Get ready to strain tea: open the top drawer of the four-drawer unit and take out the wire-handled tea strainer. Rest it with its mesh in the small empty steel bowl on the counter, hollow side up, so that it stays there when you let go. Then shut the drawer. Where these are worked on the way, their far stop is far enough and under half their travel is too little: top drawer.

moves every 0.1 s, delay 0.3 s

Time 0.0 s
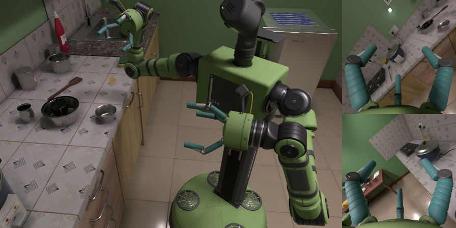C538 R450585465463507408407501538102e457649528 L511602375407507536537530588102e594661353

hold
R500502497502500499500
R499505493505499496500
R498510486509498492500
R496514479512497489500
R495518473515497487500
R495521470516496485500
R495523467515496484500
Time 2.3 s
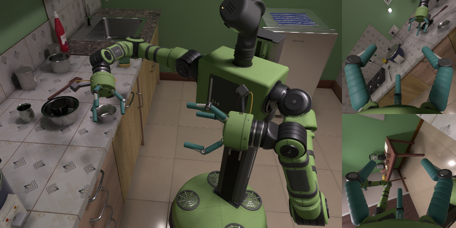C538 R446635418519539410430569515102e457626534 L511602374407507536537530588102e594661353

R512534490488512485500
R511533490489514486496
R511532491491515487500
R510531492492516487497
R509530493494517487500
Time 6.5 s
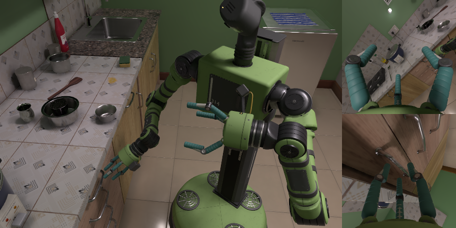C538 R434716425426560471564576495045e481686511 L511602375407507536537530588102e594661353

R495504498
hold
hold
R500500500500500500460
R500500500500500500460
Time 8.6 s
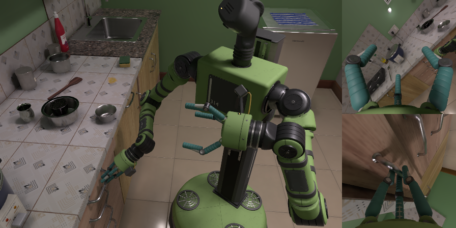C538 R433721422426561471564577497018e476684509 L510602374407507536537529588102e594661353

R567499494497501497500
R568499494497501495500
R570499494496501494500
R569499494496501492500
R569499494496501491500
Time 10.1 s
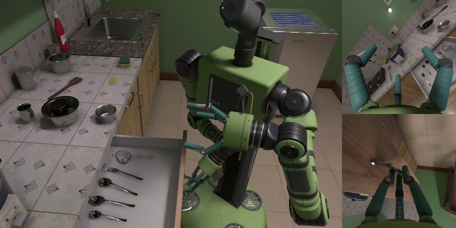C538 R523721414442576470580560496018e533698494 L511602374407507536537530588102e594661353

hold
hold
R503499502498502498500
hold
hold
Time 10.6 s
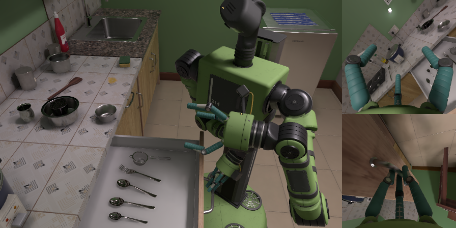C538 R539721413447579469584555495018e540696491 L512602374407507536537530588102e594661353

R499500500500500500500
hold
hold
hold
hold
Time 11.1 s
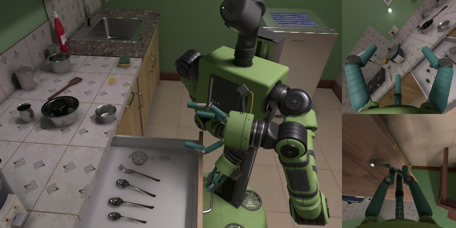C538 R538721413447579469583555496018e539697491 L512602375407507536537530588102e594661353

hold
R499500499500500500500
hold
R500500499
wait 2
R502500499500501499530
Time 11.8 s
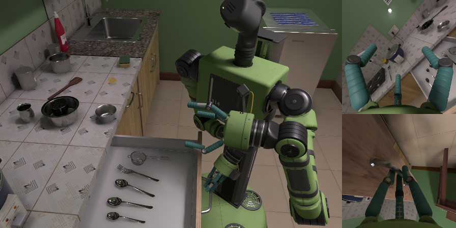C538 R537721413447579469583555498018e538697491 L512602375407507536537530588102e594661353

hold
hold
hold
hold
hold
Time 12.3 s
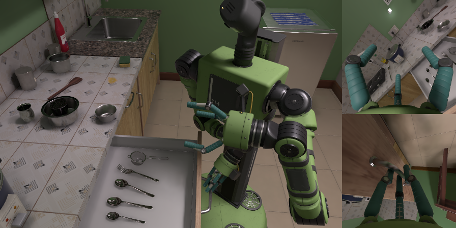C538 R537721413447579469584555498035e539697491 L511602375407507536537530588102e594661353

hold
hold
R500499500 L500499500
R500495500e500494501 L500494500e500494500
R500488500e500487501 L500487500e500487500
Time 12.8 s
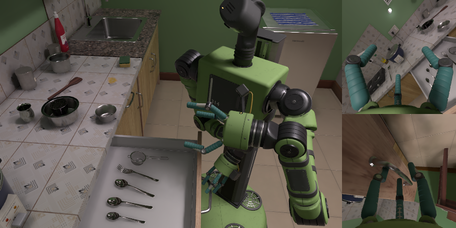C538 R538721413447579469584555497048e539697491 L511602375407507536537530588102e594661353

R500479500e500479501 L500479500e500479500
R500473500e500476500 L500473501e499474499
R500468500e501474499 L500469501e498470498
R500470500e500474499 L500471500e499471498
R500473500e500474500 L500474499e500473500
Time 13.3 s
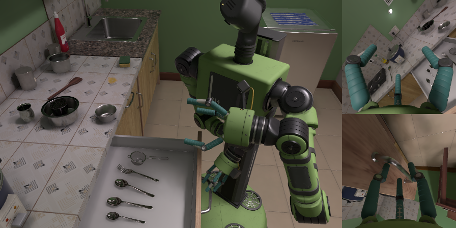C538 R538717413447579469584555497048e539693491 L511598374407507536537530588102e594657353

R500474500e500474501 L500474499e500474500
R500475500e500474501 L500474500e500474500
R500475500e500474501 L500474500e500475500
R500475500e499475501 L500475501e500475500
R500475500e499475500 L500475500e500475500
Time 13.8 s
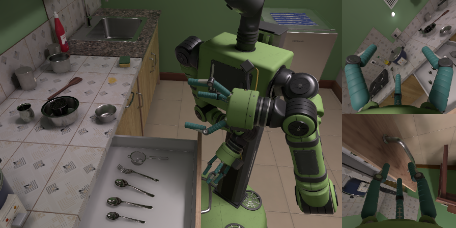C538 R538704413447579469584555497048e539682490 L511585374407507536537530588102e594645352

R500475500e499475500 L500475500e500475500
R500476500e500475501 L500476500e500476500
R500478500e499475501 L500478500e501478501
R500483500e498476502 L500483500e503482503
R500490500e498484502 L500490500
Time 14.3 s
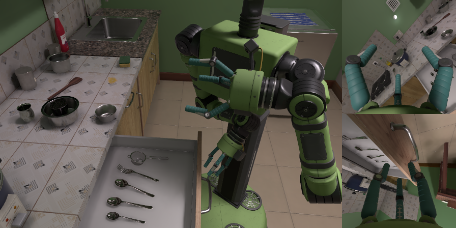C538 R538693413447579469584555497048e539670490 L511574375407507536537530588102e593633352

hold
hold
hold
hold
hold
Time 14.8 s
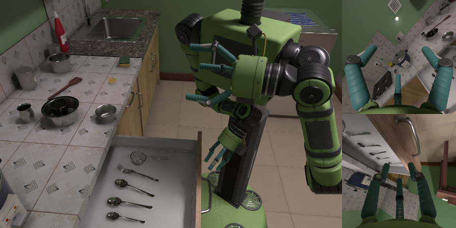C538 R538686413447579469584555497048e539661491 L511567375407507536537530588102e594626353

R493500503500497503500e499500509
R484502507500494505500e495501518
R471504513501489509500e481503527
R463505518502486511500
R458505521505484513500
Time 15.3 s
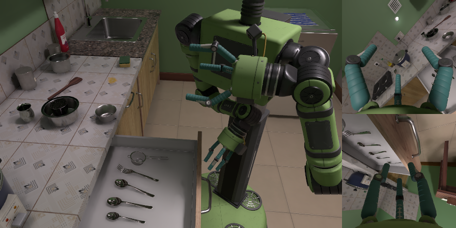C538 R536686413446578468583556499048e539662491 L511567375407507536537530588102e594626353

R457507523507484514497
R459509524510485513500
R461511525512486513500
R464512525514487512500
R466513526515488512500e464492519
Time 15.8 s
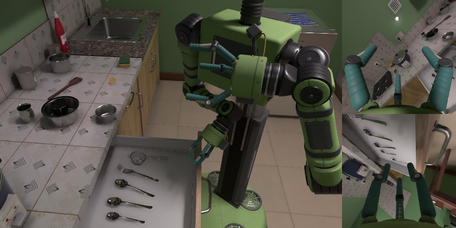C538 R520689421441570460570569519045e525663504 L511567375407507536537530588102e594626353

R467512526516489512500e466491517
R468512527516490511500e468490516
R470512526517490510500
R471512527518490509500
R473512526518490509500
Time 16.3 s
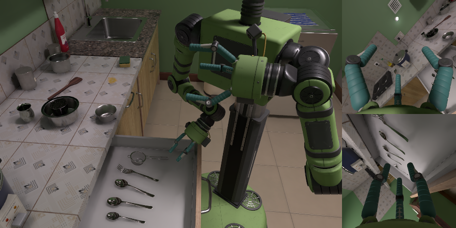C538 R504694433436567463549573547045e508660514 L511567375407507536537530588102e594626353

R473512527518491509500
R475512526519492509500
R475512526520493508500
R477512526520494508500
R479512525520495507500
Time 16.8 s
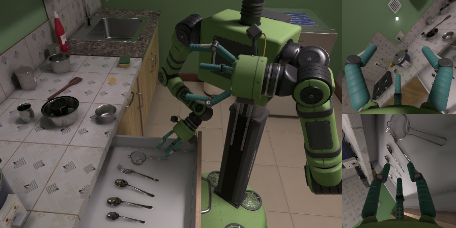C538 R491700444431566471530563572045e496655520 L511567375407507536537530588102e594626353

R483511521517496506500
R487509515513498505500
R493505508507499503500
hold
hold
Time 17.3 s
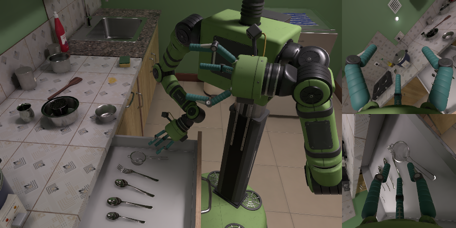C538 R482705455425565484517542589045e490651523 L511567375407507536537530588102e594626353

hold
R500500500
R499505500500500500497
R498513500500501500500
R496524500
R494534499500502500500
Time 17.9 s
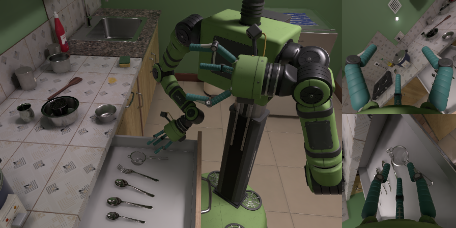C538 R480706456424564486516539591045e490651523 L511567375407507536537530588102e594626353

R493537499
R494533499e502506489
R496522499500500499497
hold
R500503500
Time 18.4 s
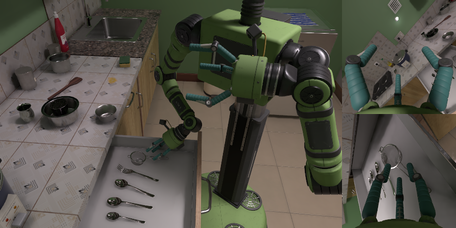C538 R478718456424564488517539591042e492653520 L511567375407507536537530588102e594626353

hold
R500500500500500500461
hold
hold
hold
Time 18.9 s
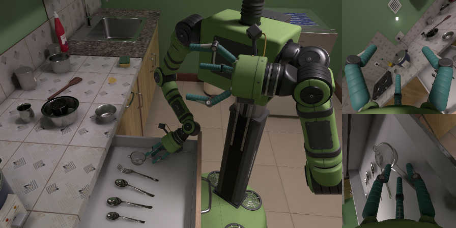C538 R477722456424564488518539591036e492654518 L511567375407507536537530588102e594626353

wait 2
R499490500500499500500
R497479500499497501500
R491468501497492502500
R485464502495487504500
R480463503494482505500
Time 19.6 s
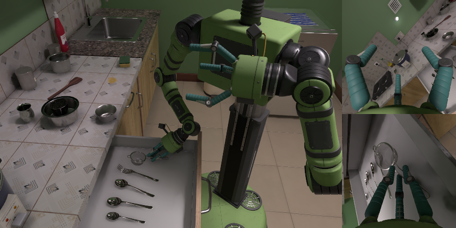C538 R477722455424564487518539591021e492654518 L511567375407507536537530588102e594626353

R478464505494480505500
R477465508494479504500
R476466510494479504500
R475466514495479503500
R474465517496479502500
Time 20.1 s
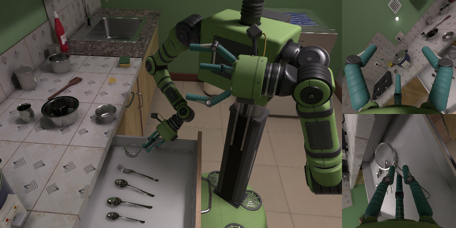C538 R471706456426559468498545589021e480642528 L511567375407507536537530588102e594626353

R473463522498479501500
R471462524499478501500
R469461528500479501500
R467460530501479501500
R466461533503481501500
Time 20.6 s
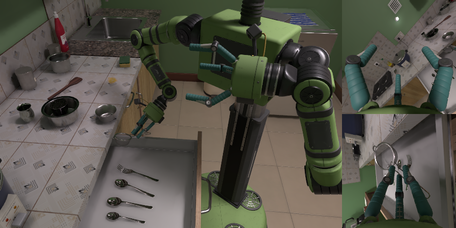C538 R460691463439553442468551580021e465613538 L511567375407507536537530588102e594626353

R465464536504482501500
R464470540506484501500
R465476543508485499500
R469483543513488498500
R475488540516490496500
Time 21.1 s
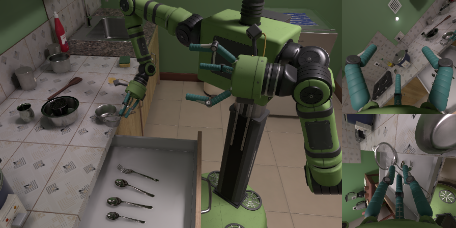C538 R446674476459555427444548568021e458575535 L511567375407507536537530588102e594626353

R481492535519492495500
R485493530519494495500
R489495523516496496500
R493496517512497497500
R496498509
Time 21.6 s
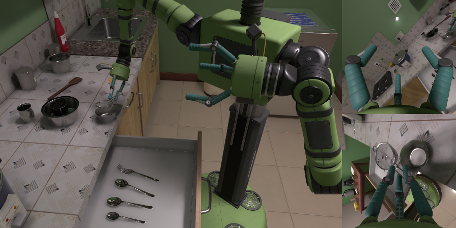C538 R433666494475570433433537564021e459557525 L511567375407507536537530588102e594626353

R498499504503499499500
hold
hold
hold
R500507502499501502500
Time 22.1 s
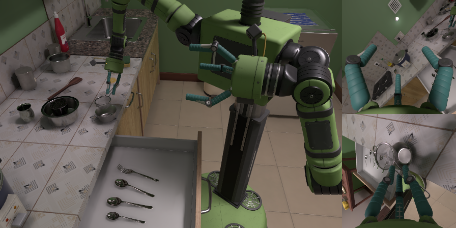C538 R429664501481581445431529567021e458552518 L511567375407507536537530588102e594626353

R500515504499501504500
R501523506499501505500
R500526507499501504500
R500527505
R500525502500500501500
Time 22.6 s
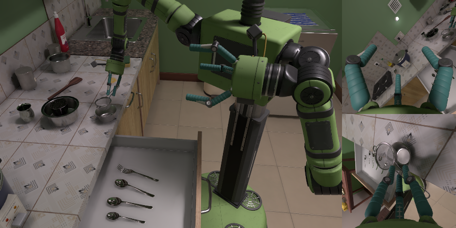C538 R429667502478580445431528567021e458554520 L511567374407507536537530588102e594626353

R500520500
R500514500
R500507500
R500503500500500500515
hold
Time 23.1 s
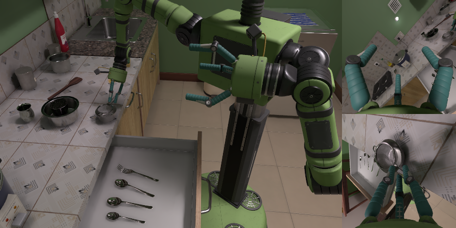C538 R429678503476580444430526567021e457564527 L511567375407507536537530588102e594626353

hold
hold
hold
hold
hold
hold
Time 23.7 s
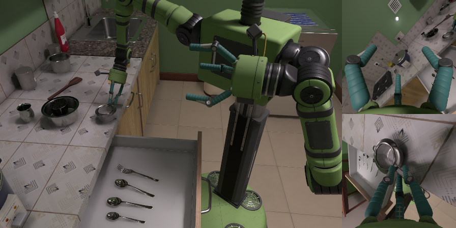C538 R429679503476579444430526567021e457566528 L511567375407507536537530588102e594626353

R500498501
R502489505
R504479509500500500503
R506472512
R506472512
R504480509
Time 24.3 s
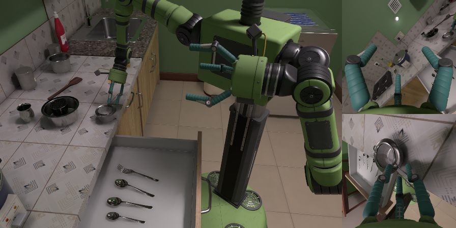C538 R429679504476580444430526567036e457565527 L511567375407507536537530588102e594626353

hold
hold
R500501500
hold
hold
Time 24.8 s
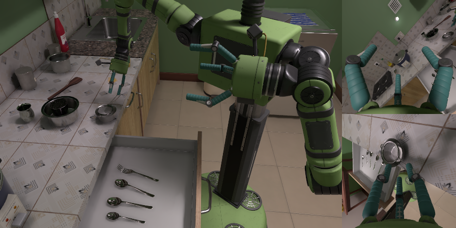C538 R431668508476580444430526567039e458557523 L511567375407507536537530588102e594626353

hold
hold
hold
R509500496498500500500
R520500492495500500500
R537503484492499500500
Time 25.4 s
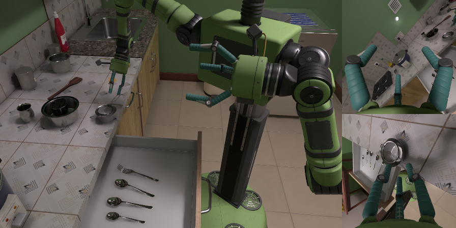C538 R431669508476579444430526567039e458557523 L511567375407507536537530588102e594626353

R548507479490499500492
R556513475489499499500
R558517475490500498483
R558521474491499498500
R558522474492499497490
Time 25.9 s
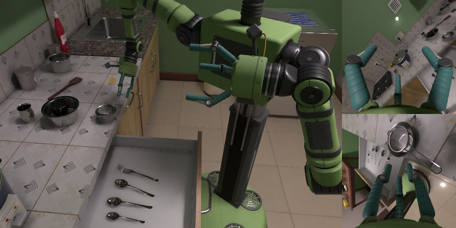C538 R444670503477574437430532564032e460558527 L511567375407507536537530588102e594626353

R558522473493499497500
R559521472494500496500
R559521472495500496500
R559520471495500496500
R558518471496499497500
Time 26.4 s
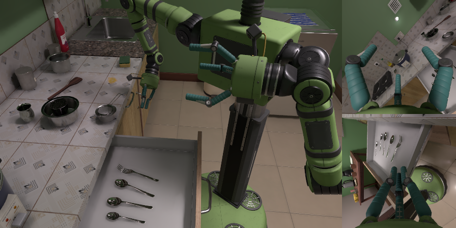C538 R470679491480566428431543558011e459574535 L511567375407507536537530588102e594626353

R559517470496499497503
R558515470496499497500
R559514469497500496497
R558511468498500496500
R558509467499500496500
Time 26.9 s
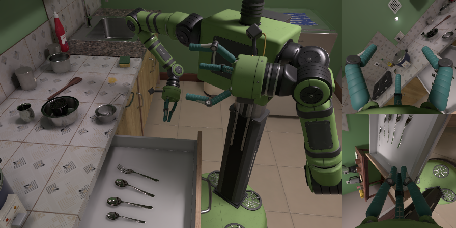C538 R497688479483561423433550555014e463598541 L511567375407507536537530588102e594626353

R558506465500499495500
R556505463502499495500
R554506461505499493500
R550511459508499492500e536551478
R539522458513499492500e531549468
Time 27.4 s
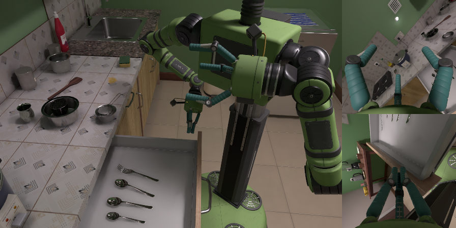C538 R523692464487560421437556554008e475624541 L511567375407507536537530588102e594626353

R526533458517499493500
R508541462519501496500
R493542470518502498500
R478532483512504500500
R466519495505506501500
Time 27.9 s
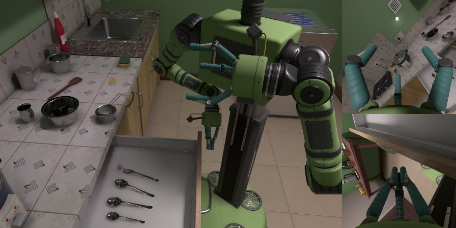C538 R541701446494574433442552563008e491646531 L511567375407507536537530588102e594626353

R454511503498512503500
R443508506495517505500
R435511508494520507500
R435510507493521507500
R437509506493521508500
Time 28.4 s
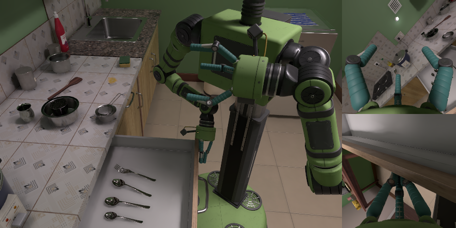C538 R529712440486581443449544574007e491652522 L512567375407507536537530588102e594626353

R440508506494521508500
R443507506495521508500
R444508506496522509500
R444509506497522509500e500505493
R444508505498521509500
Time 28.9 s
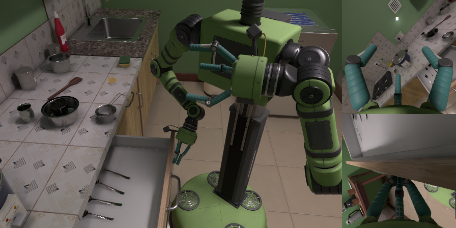C538 R502716442460572444469547583008e487647527 L511567375407507536537530588102e594626353

R444508505498521509500
R444508505499521509500
R445508505500521509500
R446508505501521509500
R446508505502521509500
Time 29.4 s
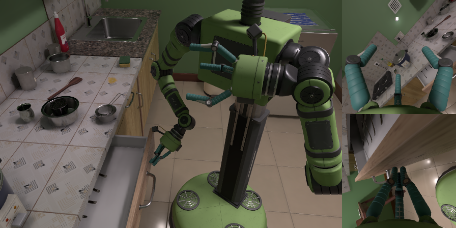C538 R477719445434562459491548587008e488649524 L511567375407507536537530588102e594626353

R446508505502521509500
R445508504503521509500
R444507504503521508500
R442506504503519507500
R443506505503515506500
